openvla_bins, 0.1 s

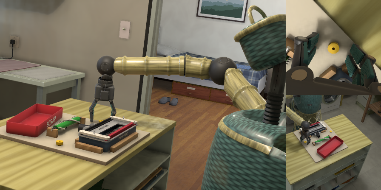R -176 101 1915, -11 97 21, 99 9 12, 74. Camera 575, 11 -97 -22

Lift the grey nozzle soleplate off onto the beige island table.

130 116 121 127 135 130 167
